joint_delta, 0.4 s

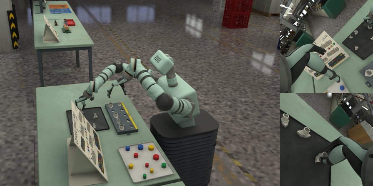R joints 111 59 -93 85 89 -78 101, 698 -216 39, 1 0 -100, 94 -34 1, 13, tips 12 25 104, 18 50 106, 3 50 105. L joints 131 66 -64 104 131 -122 109, 523 122 302, 0 0 -100, -100 0 0, 81, tips 13 10 103, 18 -89 104, 3 -90 105. Torso joints 116. Base. Camera 909 1563 1056, -31 -84 -44, -95 32 4

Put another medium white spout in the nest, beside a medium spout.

R527573541584537505388487t500505498i500495499m500499500 L501500500500500500501500 B500500500
